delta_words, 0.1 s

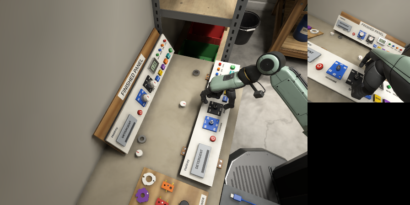R 186 727 409, -8 98 -20, -93 0 37, 40, tips 19 16 141, 19 97 142, 8 53 83, -13 49 76. Camera 1646, -9 85 51, 99 10 0

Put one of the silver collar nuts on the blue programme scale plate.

R left 16 up 18 away 5 tipaway 6 tipright 2 open 1t500500501i500500501m500499506r500500502
